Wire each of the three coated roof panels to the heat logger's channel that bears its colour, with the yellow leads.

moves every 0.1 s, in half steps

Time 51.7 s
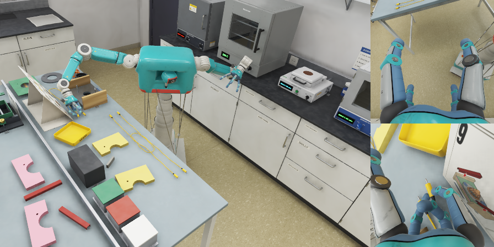C538 R343795635546572448453569554067t500402606i506500622m500483579r485500626e343724723 L604756700445562444417460537126t500573623i573500623m500427623r427500623e624774780

R507466502
R514450502
R524442499500502500500
R535436493500504500500
R543434489
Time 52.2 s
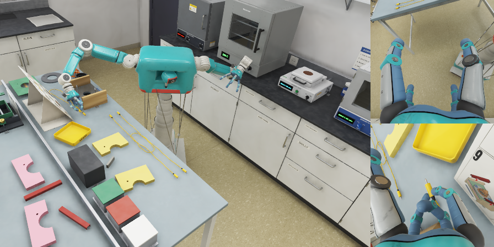C538 R348783634545572447454569555067t500402606i506500622m500483579r485500626e344718727 L604756700445562444417460537126t500573623i573500623m500427623r427500623e624774780

R543442487500502500500
R542452485500502500500
R536462487500502500500
R528472491500502500500
R516484495
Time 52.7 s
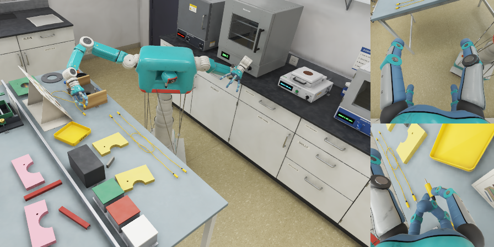C538 R358772631544572446455569556067t500402606i506500622m500483579r485500626e345714729 L604756700445562444417460537126t500573623i573500623m500427623r427500623e624774780

R504494499
hold
hold
hold
B501500503
B504500514
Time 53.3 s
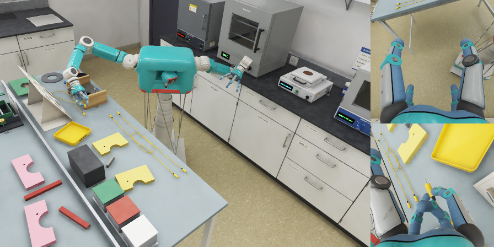C538 R359771631544572446455570556067t500402606i506500622m500483579r485500626e345714729 L604756700445562444417460537126t500573623i573500623m500427623r427500623e624774780

B508500530
R502498496 B512501546
R505498496 L501498502 B515501559
R503498498 B517502567
R502498499 L501498502 B519503572
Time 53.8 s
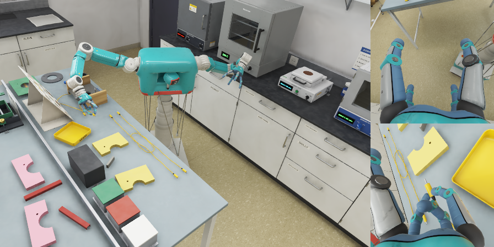C538 R381771605552572454447570548067t500402606i506500622m500483579r485500626e351714699 L611756713455562436412460523126t500573623i573500623m500427623r427500623e618774795

B520504573
B520504569
B518505560
B515506547
R498498501 B512508533
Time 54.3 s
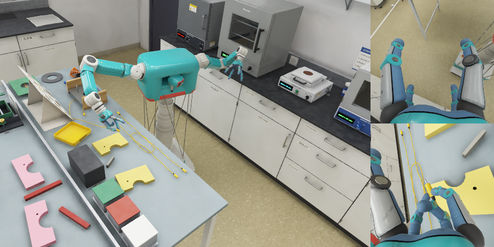C538 R424771572562572469436569533067t500402606i506500622m500483579r485500626e370714655 L618756736473562426409460500126t500573623i573500623m500427623r427500623e602774817

R497498502 L500498500 B508509519
B503510506
R495496504 L497496500 B503510500
L497496502 B509510501
B519510500
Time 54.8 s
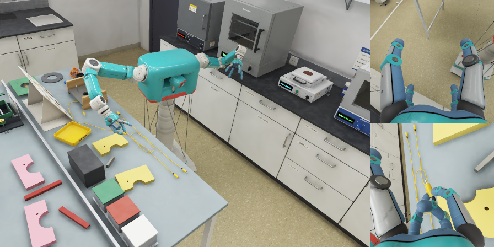C538 R434770565564572472434570529067t500402606i506500622m500483579r485500626e377714645 L619755740477562425409460495126t500573623i573500623m500427623r427500623e600774819

B528509493
B537507486
R497498500 B544506485
B551506485
B558505486
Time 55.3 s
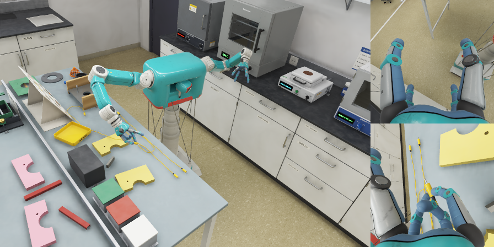C538 R450771547565572474433570527067t500402606i506500622m500483579r485500626e392714623 L629756728480562424409460492126t500573623i573500623m500427623r427500623e609774805

B563504487
B567503489
B569503492
B569502493
B568502494
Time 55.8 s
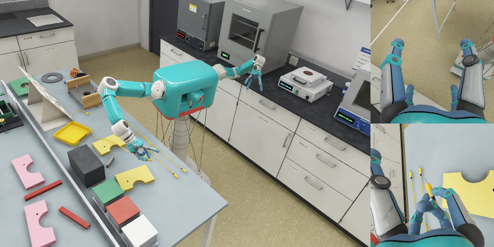C538 R475771514565572476433569526067t500402606i506500622m500483579r485500627e413714592 L651756697481562424409460490126t500573623i573500623m500427623r427500623e628774776

B567501495
B563501496
B558501496
B552501496
B545501495
